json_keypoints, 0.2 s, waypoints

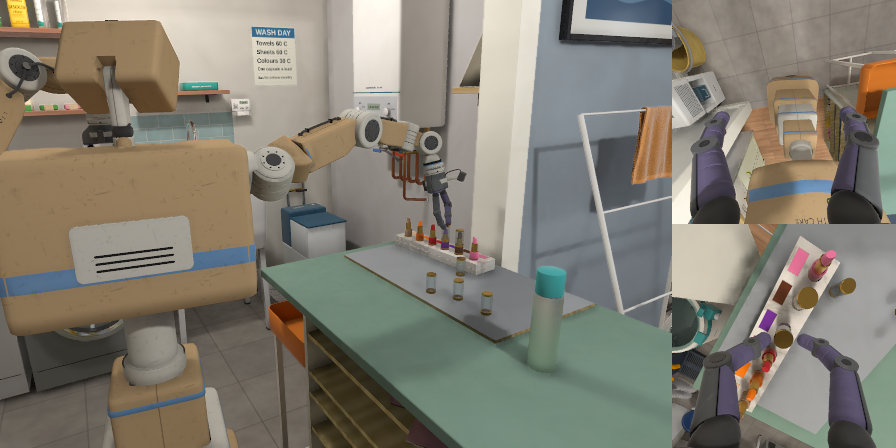R 158 -822 123, -20 -16 -97, -63 78 0, 30, tips 0 -23 146, 0 23 147. L 404 70 285, 0 0 -100, 0 -100 0, 126, tips 0 75 146, 0 -74 147. Base. Camera -961 -63 501, 90 -34 -27, -36 -93 -2
{"right": {"points": [182.3, -802.8, 238.5, 173.9, -841.6, 122.6, 142.6, -802.4, 122.6], "thumb": [0.0, -23.5, 145.7], "index": [0.0, 23.3, 146.6]}, "left": {"points": [404.5, 69.1, 404.6, 404.3, -3.5, 284.4, 404.3, 142.6, 284.8], "thumb": [0.0, 74.6, 146.0], "index": [0.0, -74.1, 146.5]}, "base": [0.0, 0.0, 0.000]}

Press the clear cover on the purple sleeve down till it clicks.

{"right": {"points": [180.7, -800.4, 250.7, 172.0, -839.0, 134.7, 140.8, -800.0, 134.8], "thumb": [0.0, -23.1, 145.9], "index": [0.0, 24.1, 146.6]}, "left": {"points": [404.5, 69.1, 404.7, 404.3, -3.5, 284.4, 404.3, 142.6, 285.0]}, "base": [0.1, 0.0, 0.000]}
